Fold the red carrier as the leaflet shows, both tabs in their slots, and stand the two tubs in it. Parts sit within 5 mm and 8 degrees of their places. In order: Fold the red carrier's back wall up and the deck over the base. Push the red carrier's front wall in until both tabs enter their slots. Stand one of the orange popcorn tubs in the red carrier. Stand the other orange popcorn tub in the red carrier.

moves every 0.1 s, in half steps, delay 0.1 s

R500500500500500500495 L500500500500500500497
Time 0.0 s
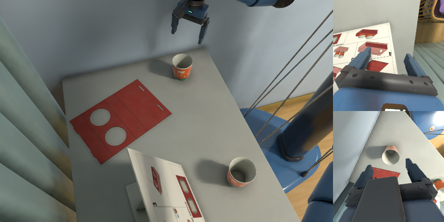C558 R515660430491600497590507457094e594629448 L526660224500600500500500400094e575593287

R500500500501496502500 L509500516501496502500
R498498501501490502500 L520500540502492503500
R497498502504482502500 L524502569508486507500
R495500504505476504495 L522502596512478509494
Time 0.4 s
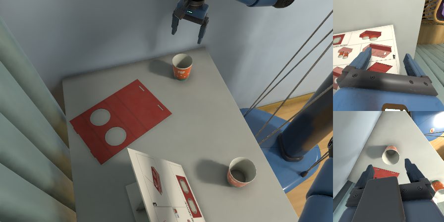C558 R514660430490599498593509464089e594629448 L529660233497600502506503400091e580604294

R492500503506468505500 L515502614513474510500
R491500504510460507495 L505504624514472509500
R488500504510456507500 L497504627519470508500
R488500504510454507495 L494506626522470506495
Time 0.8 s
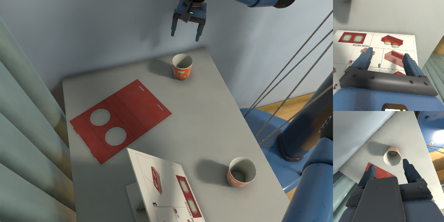C558 R512660431486599501599514493079e594629448 L531661259488599511527514405085e589619310

R486500505512454509500 L493506625524470505500
R488502504512452509495 L492506623524470502500
R487500502510452507500 L493506625524472499500
R488500504510452507494 L496506628526472498495
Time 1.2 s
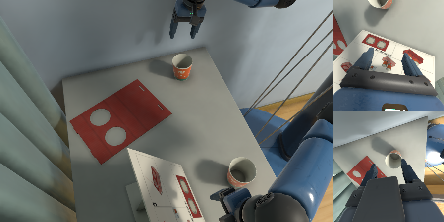C558 R509660432479598503593519530069e595629448 L529662286483595524546530417080e596627324

R488502504510454507500 L497506627526472495500
R490502503512454509495 L497506627527472492500
R488502501512452509500 L500508627528474491500
R488502501510452507495 L503508628529474488495
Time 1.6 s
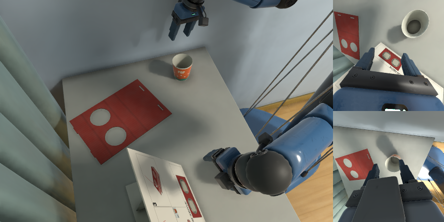C558 R507661432472596502575520563058e597630449 L529663314481590539564541435075e604631335

R487502502510452507500 L506506628529476486500
R487502502510452507497 L507506630528476484500
R488502501510452507500 L508508628527476480500
R488504501512452509500 L508510628528478477500
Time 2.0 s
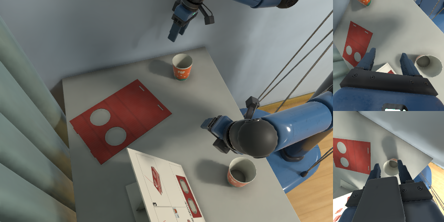C558 R504662433467594498546518587050e598630450 L531665342484583553580543457070e612633342

R488504501510452510500 L507508627528480477500
R488504501510454507500 L508508628528480474500
R490502500510454507500 L508510628527482470500
R490502500512452509500 L510510627525482466500
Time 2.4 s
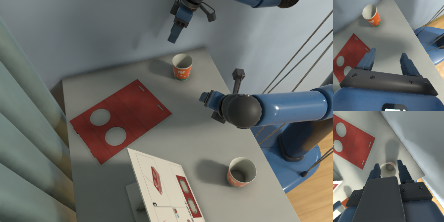C558 R501662433463592493511512599050e599630450 L533667370491574566592531477070e616633346

R488504501510454507500 L509510626522484466500
R490504503510456507500 L509510626521486464500
R491504502508460507500 L508510621520486463500
R494504499506468505500 L508510611518488464500
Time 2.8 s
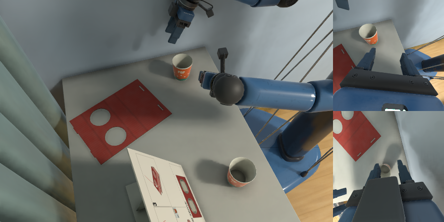C558 R499663433461591487476504597050e599630451 L535670397502564576599507491070e614633347

R496502501506476505500 L507508590513492470500
R497502500505484504500 L505506564509494478500
R499500498503490500500 L503502538506496488500
hold
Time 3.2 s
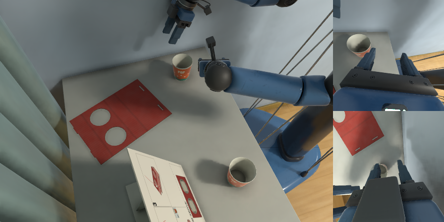C558 R498664433461591485463500593050e598630452 L537671412509558581599491495070e610632349

R500500500
hold
hold
B502502504
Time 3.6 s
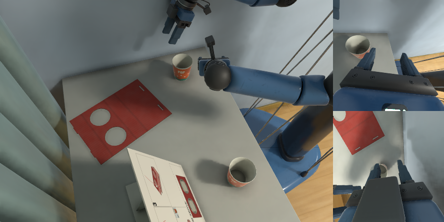C558 R498664433461591485463500593050e598630452 L537671412509558581599491495070e610632349

B508506513
B515513525
R496502495500500500500 L496502495 B522519536
B527523545
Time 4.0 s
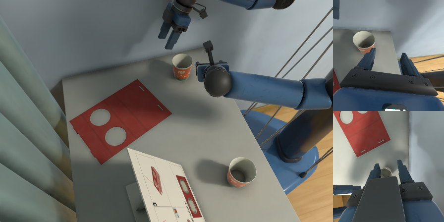C558 R493664423461590482458500591050e593630447 L533671403504558581600491501070e609632345

R494502492 B530525550
B530527552
B529525550
B525522544
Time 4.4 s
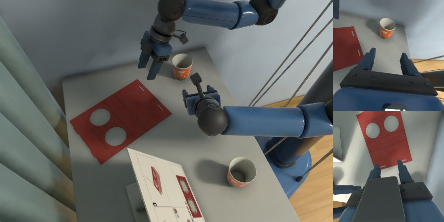C558 R476664382466591476443500582050e570630423 L518671370491558581598491518070e604632325

B520517536
B514513526
B507506513
hold
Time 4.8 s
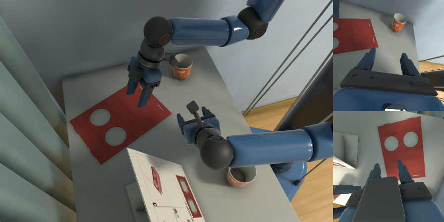C558 R472664363468591474437500577050e562630412 L515671354484557580596491526070e604632317

hold
hold
hold
hold
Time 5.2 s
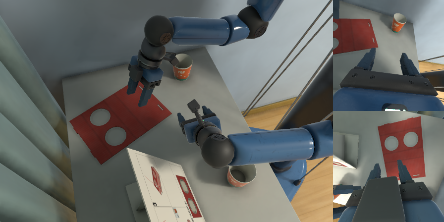C558 R472664365467591473437500577050e562630412 L516671356484558580596491526070e604632317

R495502494
R479500496 L499500496
R457500499 L499498498
R429508498 L499496498
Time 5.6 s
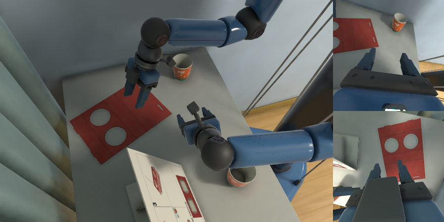C558 R467664363467591473436500577050e558629410 L515671354484558580596491526070e604632317

R406518495 L498496497
R398526491 L495498494502498499500
R404530492 L495500494
R428526494 L498500494
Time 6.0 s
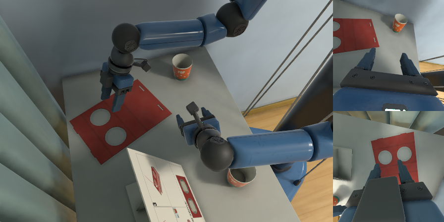C558 R446670362468591473436500577050e540621405 L514670353484557580596490527070e603632317

R453518497
R480508500
R496500501
hold
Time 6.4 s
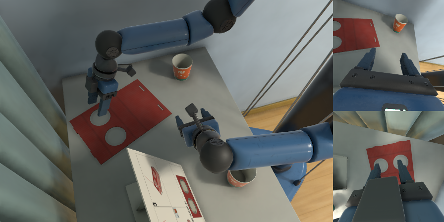C558 R440672361468591473436500577050e534617404 L514670353484557580596490527070e603632316

hold
L499500498
hold
R500504500 L500504500
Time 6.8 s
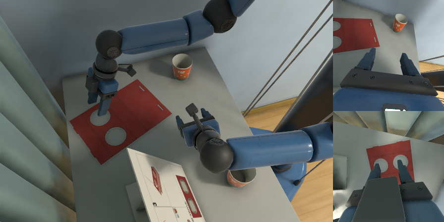C558 R440673361467591473437500577050e534617404 L514670353484557580596490527070e603632316

R501516502e500516500 L501516502e500516500
R503532500e500534500 L501530502e500534500
R503546500e500542500 L500544500e500542500
R499548498e499540498 L499550498e500540500
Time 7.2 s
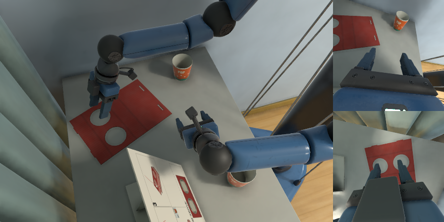C558 R440678361467591473437500577050e534621404 L514676353484557580596490527070e603636316

R499544498e499540498 L499544498e500540500
R500540500e500540500 L500540500e500540500
R501538502e500540500 L501538502e500540500
R501536502e500540500 L501536502e500540500
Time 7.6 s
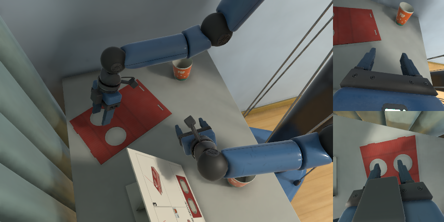C558 R440688361467591473436500577050e534630404 L514686353484557580596490526070e603645316

R500526500e500540500 L502526499e503540500
Re500524500 Le503524500
L500500500
hold
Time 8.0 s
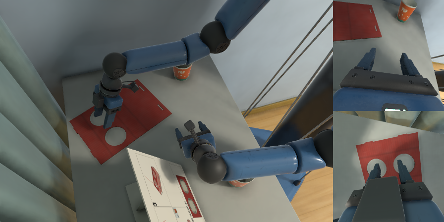C558 R440692361467591473437500577050e534637404 L514690353483557580596490527070e603652316

hold
hold
R500518500500500500494
R500534500
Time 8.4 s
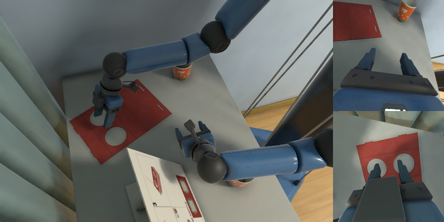C558 R440694361467591473437500577050e534637404 L514690353484557580596490527070e603652316

R503542500500498500500
R503542500
R503534500
R501522502
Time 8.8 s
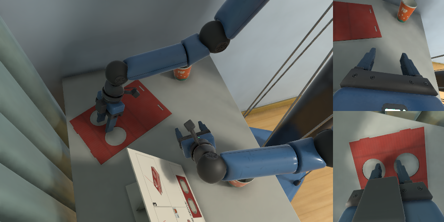C558 R440703361468591473436500577044e534637403 L514690353484557580596490527070e603652316

R500510500
R500502500
hold
R500502500500500500482
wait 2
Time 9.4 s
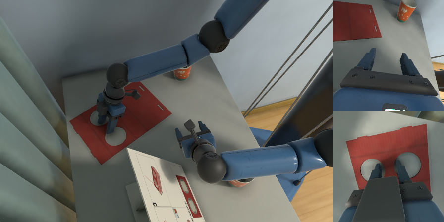C558 R440704361468591473436500577044e533636403 L514690353484557580596490527070e603652316

hold
hold
hold
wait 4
R505500504500506500500
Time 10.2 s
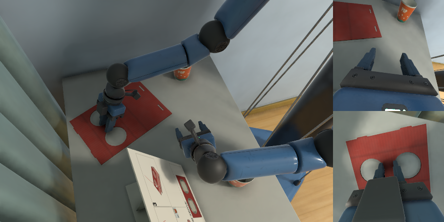C558 R440704361468591473436500577027e533637403 L514690353484557580596490527070e603652316

R513500508500512500500
R523500510500516500500 L500500500
R528500511500518500500
R531500512500520500500
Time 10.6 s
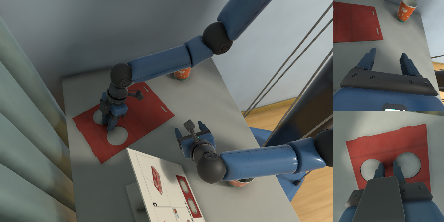C558 R444704363465591476443500582027e540641405 L514690353484557580596490527070e603652316

R531500515500522500500
R531500515500522500500
R534500515502522499500
R536500515502522499500
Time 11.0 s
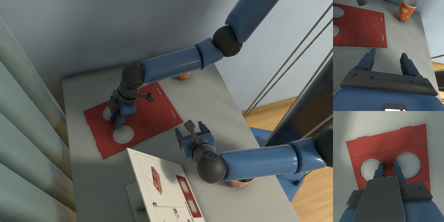C558 R451704366462591482458500591027e548645407 L514690353484557580596490527070e603652316

R538500517500520500500
R540500517500520500500
R543500518500520500500
R539500516500516500500
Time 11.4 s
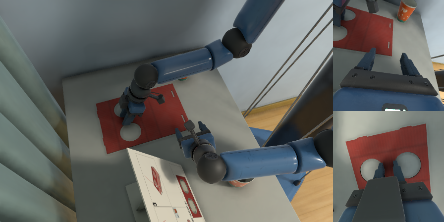C558 R459704370459591489473500596027e557649409 L514690353484557580596490527070e603652316

R531500512500510500513
R516500505
R504500502
hold
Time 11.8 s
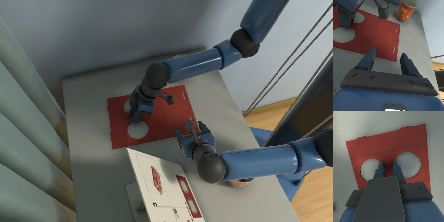C558 R465704372458591491479500598030e561650411 L514690353484557580596490527070e603652316

hold
hold
R500496500500500500518
R500480500500498500500
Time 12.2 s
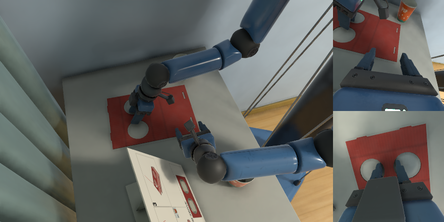C558 R465704372459591491479500598047e561650411 L514690353484557580596490527070e603652316

R498466497502492499513
R493468488503472498500
R487478480506450495508
R484486475509438496500
